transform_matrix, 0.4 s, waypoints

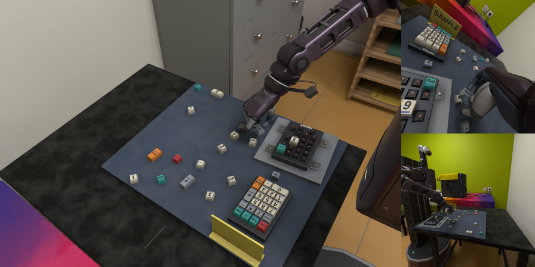R 377 -181 70, 0 0 -100, 43 90 0, 7, tips 15 25 91, 15 51 92, 5 37 57, -9 34 51, -18 34 46. Base. Camera 152 353 665, 43 -54 -72, -82 -56 -6
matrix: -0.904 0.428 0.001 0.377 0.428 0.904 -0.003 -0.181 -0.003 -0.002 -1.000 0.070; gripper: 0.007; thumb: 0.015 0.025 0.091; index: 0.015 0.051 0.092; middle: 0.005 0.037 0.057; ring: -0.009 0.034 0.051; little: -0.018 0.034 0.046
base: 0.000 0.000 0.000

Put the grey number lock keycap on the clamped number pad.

matrix: -0.995 0.101 0.002 0.287 0.101 0.995 0.002 -0.187 -0.002 0.002 -1.000 0.081; gripper: 0.000; thumb: 0.015 0.027 0.089; index: 0.015 0.048 0.090; ring: -0.009 0.035 0.051
